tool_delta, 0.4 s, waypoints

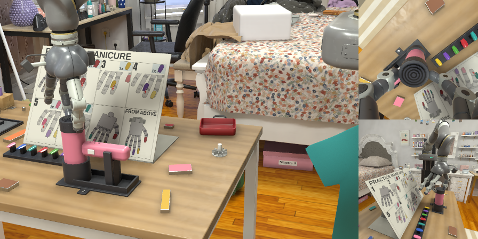R -264 392 1080, 0 100 -1, -44 1 90, 55, tips 0 -49 176, 30 124 157, 0 30 178, -30 124 157. Base. Camera 558, -1 35 94, 100 2 0

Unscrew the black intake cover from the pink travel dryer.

R500501499500500408477t500530493i500490508m500463484r500490508 B500500500
